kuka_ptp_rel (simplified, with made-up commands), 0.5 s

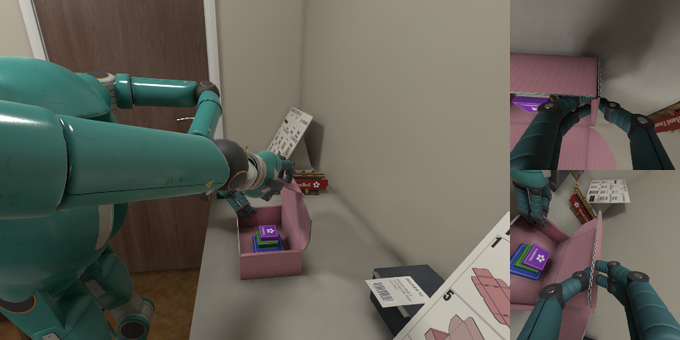R joints 75 77 -78 112 117 -9 -11, 530 -122 214, 50 76 -42, 51 13 85, 0, tips 0 -8 145, 12 7 146, -12 6 146. L joints 91 36 -97 114 42 -77 20, 466 39 60, 58 1 -82, -1 100 0, 4, tips 0 10 145, 12 -10 146, -12 -11 146. Torso joints 481. Base. Camera 430 -646 425, 8 94 -33, 100 -9 -2

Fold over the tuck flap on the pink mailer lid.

R: PTP_REL {A1 0.61, A2 -0.05, A3 0.07, A4 -0.51, A5 1.15, A6 -1.28, A7 1.54}
R: SET_thumb({thumb_x 0.0, thumb_y -6.1, thumb_z 4.2})
R: SET_index({index_x 0.0, index_y 4.3, index_z 2.1})
R: SET_middle({middle_x 0.0, middle_y 3.5, middle_z 1.7})
L: GRIP(0.0)
